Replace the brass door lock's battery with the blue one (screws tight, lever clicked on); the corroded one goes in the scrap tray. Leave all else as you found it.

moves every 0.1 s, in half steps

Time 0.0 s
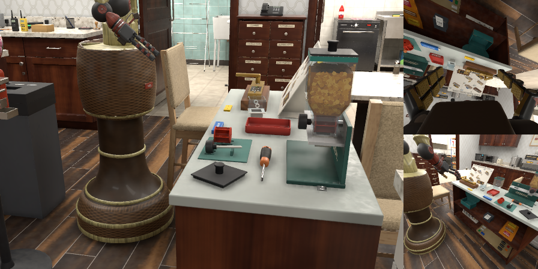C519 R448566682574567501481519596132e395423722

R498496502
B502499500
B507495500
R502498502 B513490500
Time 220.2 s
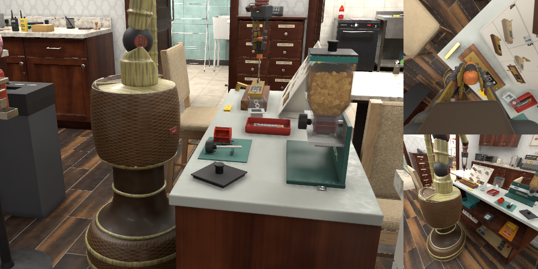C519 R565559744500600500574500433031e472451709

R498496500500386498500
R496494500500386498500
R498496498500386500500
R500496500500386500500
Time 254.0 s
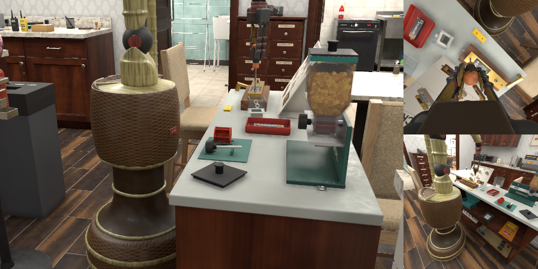C519 R554560687500600500454500589031e459446691

R498504498
hold
hold
R496496499
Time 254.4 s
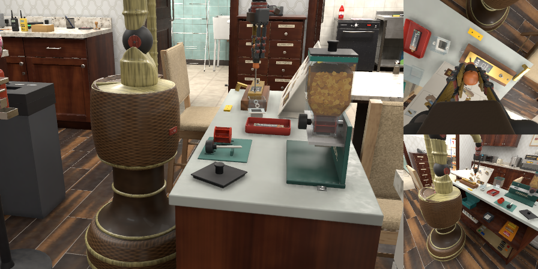C519 R554560687500600500463500593031e459446691

R496488502498494498500
R494486501498454498500
R492488499500410498500
R492494499500390500500
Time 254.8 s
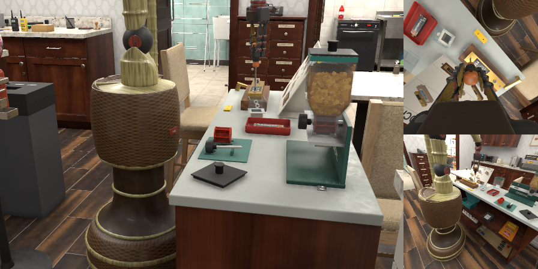C519 R554559687501600500433501574031e457445692

R498498498500386502500
R498498496500386502500
R496498497500386500500
R494494497500386498500
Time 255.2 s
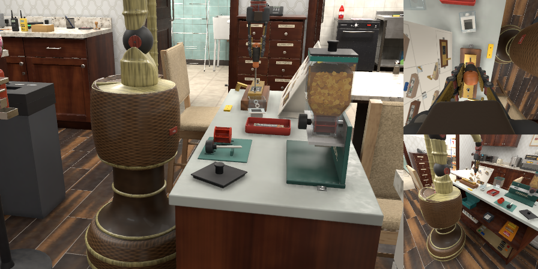C519 R554559686500600500400500497031e457445692

R494494499498388500500
R496496499498388500500
R498498496500386500500
R497498494500386500500
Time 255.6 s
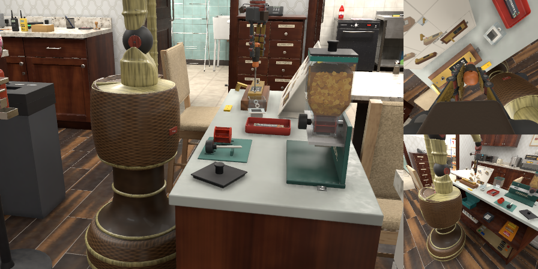C519 R553559686500600500437500422031e457445692

R497496494500386500500
R500496498498386500500
R500496500498386500500
R500496498500386500500
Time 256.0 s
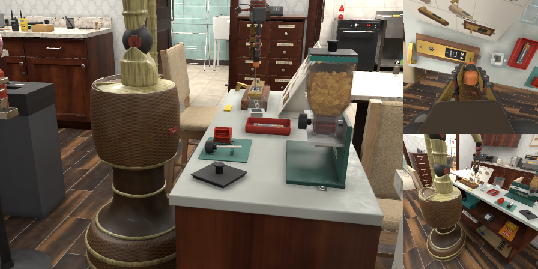C519 R554559686500600500519500402031e457445691

R500496498500386500500
R502496498500388500500
R502496498500388500500
R498496498500386498500
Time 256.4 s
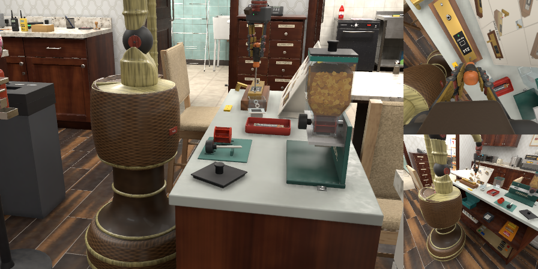C519 R554559685500600500587500450031e458445691

R498496500500386498500
R500496504498386500500
R500498504498394500500
R498506502500434500500
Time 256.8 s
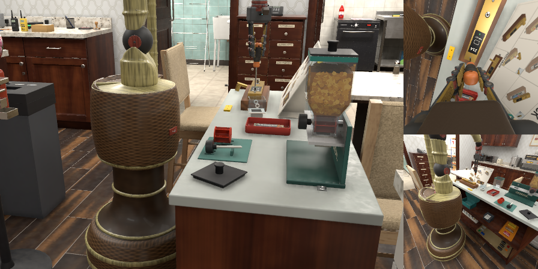C519 R555559686500600499595500532031e458445692

R498514498502484500500
R494510497502544498500
R494506497500592498500
R496506497500612500500
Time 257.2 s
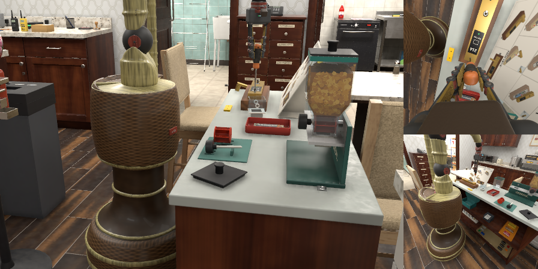C519 R554560686501600500600499508031e458446691

R496506499500616500500
R496506499500616500500
R494506499500616498500
R494506499500616498500
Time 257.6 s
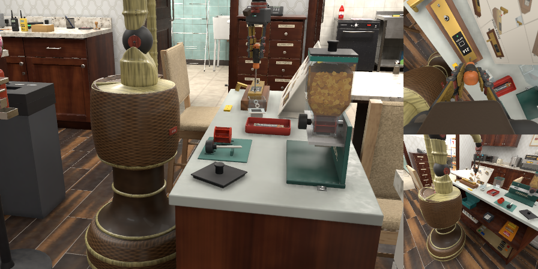C519 R554560686500600500571500429031e459446691

R494506499500616498500
R498506498500616500500
R498506498500616500500
R494506501500616498500
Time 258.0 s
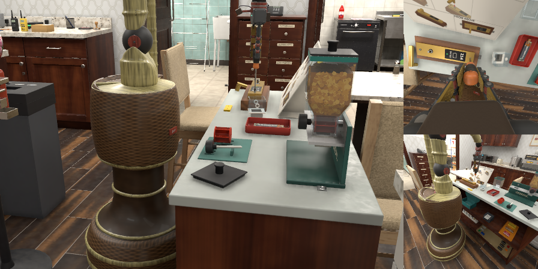C519 R554560686499600500492500400031e459446691

R490506501500616496500
R494506501500616498500
R496506502500616500500
R498506502500616500500
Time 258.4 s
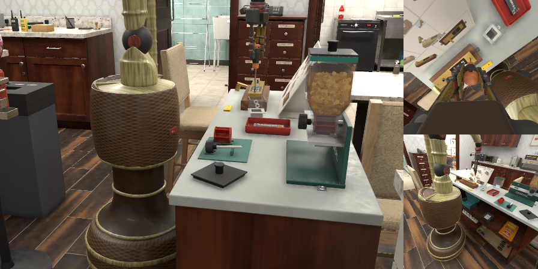C519 R553560686500600500419500441031e458446691

R498506500500616500500
R496506502500616498500
R496506500500616498500
R498506500500616498500
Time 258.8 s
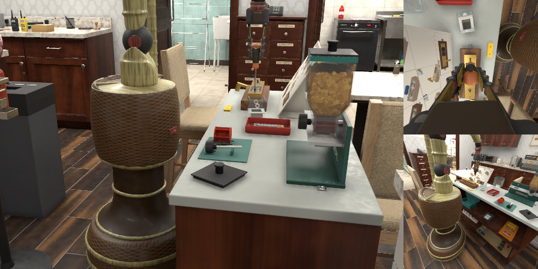C519 R554560687500600500403500524031e458446692

R500506498502616500500
R502506500500616500500
R498506500500608498500
R498506498500568498500
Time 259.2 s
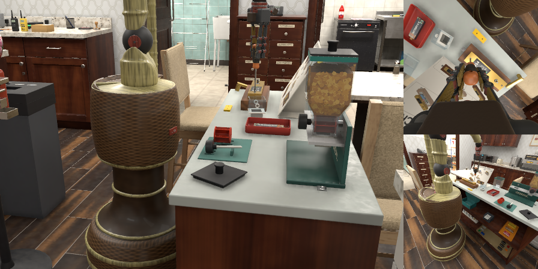C519 R554560687500600500453500588031e459446692

R496506499500526498500
hold
hold
R496498499
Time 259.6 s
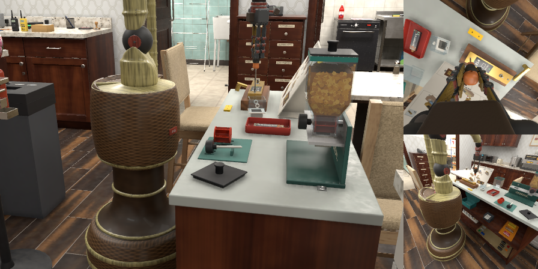C519 R554560687500600500463500593031e459446692

R496490499500494498500
R494488499500452498500
R496490500498408500500
R494494501498390500500
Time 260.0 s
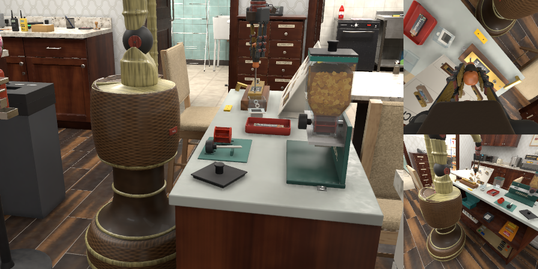C519 R554559687501600500433501574031e457445692

R494496499500388500500
R494496499500388500500
R494498497500386500500
R496498497500386500500
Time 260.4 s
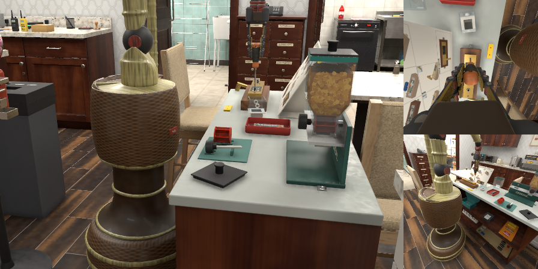C519 R553559686501600500400501497031e457445692

R496496499498386500500
R498496496498386500500
R497496494500388500500
R498496496500388500500
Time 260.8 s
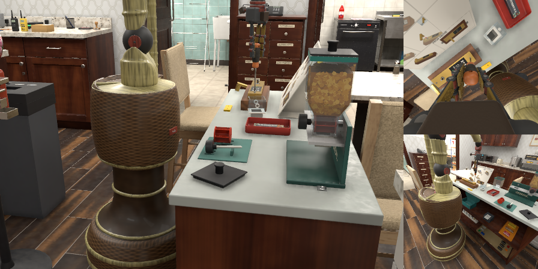C519 R553559686500600500437500422031e457445691

R498496498498386500500
R498496498498386500500
R500496496500386500500
R500496496500386500500
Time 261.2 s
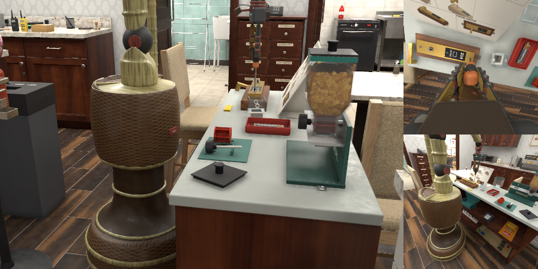C519 R553559685500600500519500402031e457445691

R502496498500386500500
R502496502498386500500
R500496502498386500500
R500496500500386500500
